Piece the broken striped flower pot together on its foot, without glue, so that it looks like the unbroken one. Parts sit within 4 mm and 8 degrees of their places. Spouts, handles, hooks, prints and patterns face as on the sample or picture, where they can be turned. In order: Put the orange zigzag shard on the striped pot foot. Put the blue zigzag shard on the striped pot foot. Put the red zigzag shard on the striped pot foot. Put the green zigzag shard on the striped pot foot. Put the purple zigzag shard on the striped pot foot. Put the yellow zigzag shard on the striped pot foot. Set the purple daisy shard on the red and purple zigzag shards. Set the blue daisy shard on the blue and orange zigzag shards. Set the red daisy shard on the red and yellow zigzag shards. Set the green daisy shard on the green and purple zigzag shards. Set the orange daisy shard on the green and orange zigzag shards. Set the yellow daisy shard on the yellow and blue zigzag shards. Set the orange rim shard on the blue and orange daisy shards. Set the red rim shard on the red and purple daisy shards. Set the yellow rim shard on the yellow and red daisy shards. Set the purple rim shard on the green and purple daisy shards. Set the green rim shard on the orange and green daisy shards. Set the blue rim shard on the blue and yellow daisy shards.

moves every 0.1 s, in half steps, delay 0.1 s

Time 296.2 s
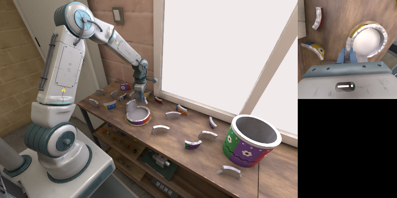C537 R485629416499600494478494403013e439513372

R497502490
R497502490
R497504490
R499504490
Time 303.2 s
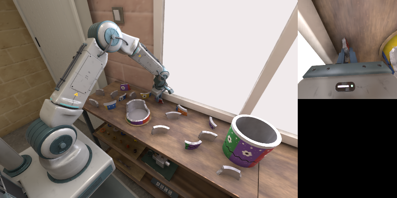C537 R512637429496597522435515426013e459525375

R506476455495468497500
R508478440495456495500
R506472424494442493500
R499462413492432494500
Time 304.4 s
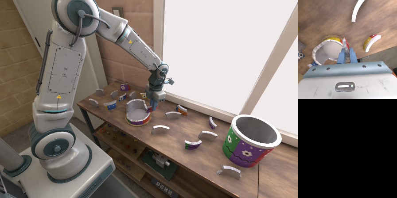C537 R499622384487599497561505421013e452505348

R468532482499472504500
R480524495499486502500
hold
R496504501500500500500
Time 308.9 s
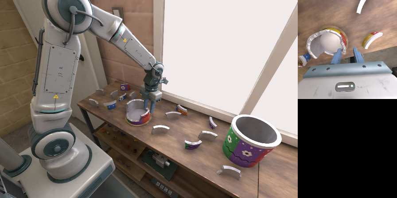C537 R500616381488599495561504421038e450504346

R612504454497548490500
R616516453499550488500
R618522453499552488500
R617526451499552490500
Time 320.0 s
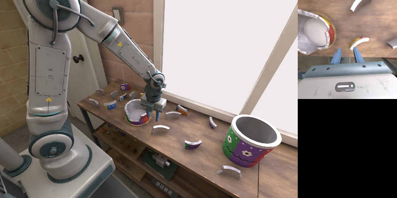C537 R507622365498600503581503442038e451502338

R607514435500558506500
R607514435498558507500
R605514436498558507500
R599514439498556507500
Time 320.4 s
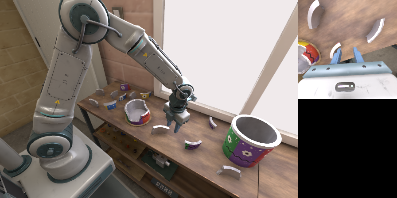C537 R530625351494600504549507413038e467510338

R592514443498552507500
R576512454497542505500
R559510465497532503500
R534512480499520502500
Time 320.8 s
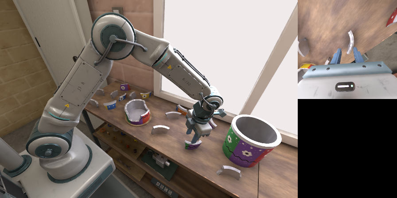C537 R547627341491599505519506402038e480520338

R516516489498510501500
R505512496500504500500
hold
hold
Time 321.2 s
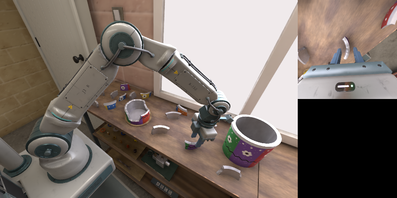C537 R549630340490599505514506401038e482522337

hold
hold
R499506498
R499514498
R498528499
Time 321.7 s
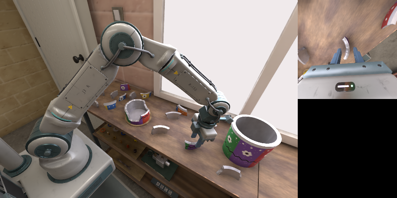C537 R549631340490599505514506401038e482522337

R498538501499500498500
R496540501
R496534501
R496526501
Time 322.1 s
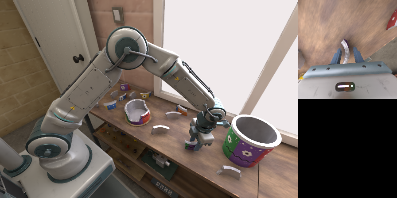C537 R548639340491599505514506401038e485525338

R498518501
hold
hold
hold
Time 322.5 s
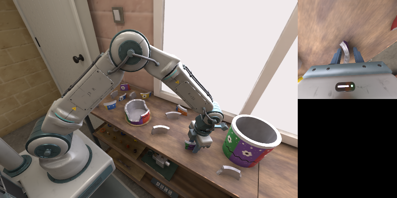C537 R548641340491599505514506401038e486526338

R500500500500500500462
hold
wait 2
R500498500
R500496500
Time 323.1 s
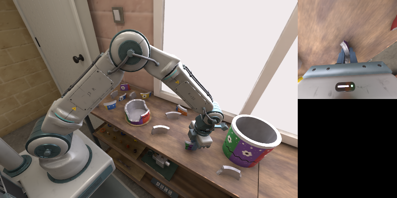C537 R548641340491599505514506401013e486526338

R500488500
R497480503
R484470509500502500500
R467464515499506498500
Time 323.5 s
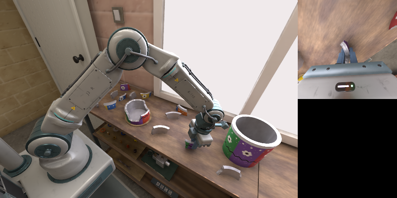C537 R547637341491599505513506401013e484524338

R445460526499508498500
R426460533498512499500
R410458542498514499500
R401458546499514498500
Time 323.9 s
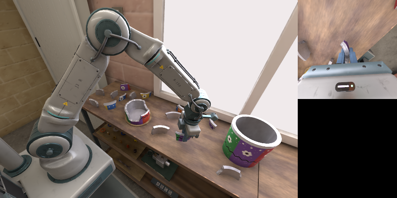C537 R532629347494600505505505400013e470513341

R395460548499516498500
R395462548499516496500
R394464550499516496500
R394468550499516498500
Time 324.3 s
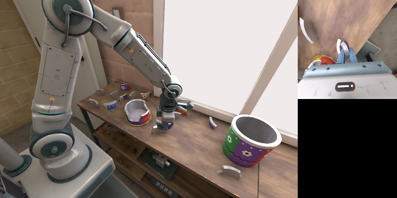C537 R510621358498600505494505400013e449502340

R392482551499516498500
R392498551501516498500
R399516549501516498500
R410530544499514498500
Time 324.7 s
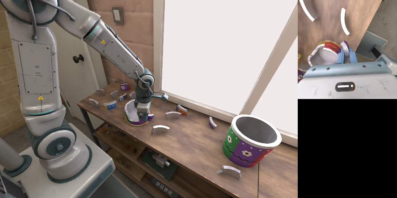C537 R487620368500600506482506402013e435497337

R430536538499512498500
R446536531501508498500
R469530521502504499500
R485520514500502500500
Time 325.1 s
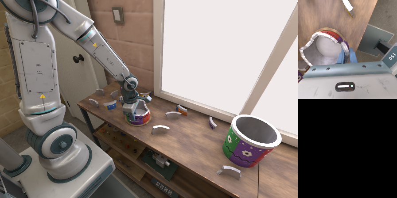C537 R475628375502600506476506403013e434498341

R496510509
hold
hold
hold
hold
